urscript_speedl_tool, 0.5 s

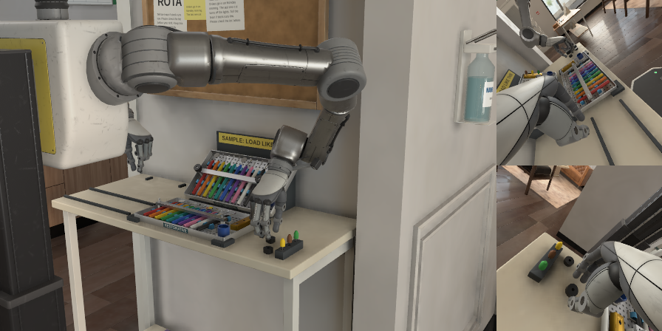R 50 511 1328, 0 100 -1, -60 0 -80, 34, tips 14 26 134, 26 75 136, 7 76 135, -11 43 72. L -343 428 1654, 0 100 0, -81 0 59, 4, tips 16 -35 134, 17 -61 136, 7 -49 68, -11 -47 61. Camera 545, 0 25 97, 100 1 0

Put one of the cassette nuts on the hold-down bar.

speedl(in_tool([-0.001, 0.001, 0.028, 0.00, 0.00, 0.00]), a=5) # right
rq_move(171) # right
set_thumb([0.000, 0.000, 0.000]) # right
set_index([0.000, 0.000, 0.000]) # right
set_middle([0.000, 0.000, 0.000]) # right
set_ring([0.000, 0.000, 0.000]) # right
speedl(in_tool([0.000, 0.000, 0.000, 0.00, 0.00, 0.00]), a=5) # left
rq_move(245) # left
set_thumb([0.000, 0.000, 0.000]) # left
set_index([0.000, 0.000, 0.000]) # left
set_middle([0.000, 0.000, 0.000]) # left
set_ring([0.000, 0.000, 0.000]) # left
